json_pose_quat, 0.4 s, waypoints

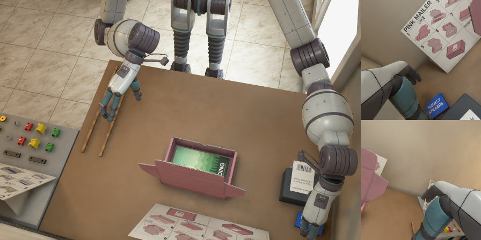R 592 -102 1042, 34 -8 -94, 85 -41 34, 119, tips 21 -13 152, 30 129 154, 6 129 155. L 778 597 928, 4 18 -98, -99 15 -1, 100, tips 21 2 153, 30 -118 155, 6 -118 154. Base. Camera 1055 334 2087, -40 -19 -90, -28 96 -8
{"right": {"position": [0.592, -0.102, 1.042], "rotation": [0.127, 0.831, 0.528, 0.123], "gripper": 0.119, "thumb": [0.021, -0.013, 0.152], "index": [0.030, 0.129, 0.154], "middle": [0.006, 0.129, 0.155]}, "left": {"position": [0.778, 0.597, 0.928], "rotation": [0.074, -0.649, 0.755, 0.058], "gripper": 0.100, "thumb": [0.021, 0.002, 0.153], "index": [0.030, -0.118, 0.155], "middle": [0.006, -0.118, 0.154]}, "base": [0.000, 0.000, 0.000]}

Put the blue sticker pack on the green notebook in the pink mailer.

{"right": {"position": [0.593, -0.101, 1.042], "rotation": [0.127, 0.832, 0.526, 0.124], "thumb": [0.021, -0.014, 0.152], "index": [0.030, 0.129, 0.153], "middle": [0.006, 0.131, 0.154]}, "left": {"position": [0.792, 0.612, 0.925], "rotation": [0.082, -0.661, 0.743, 0.064]}}
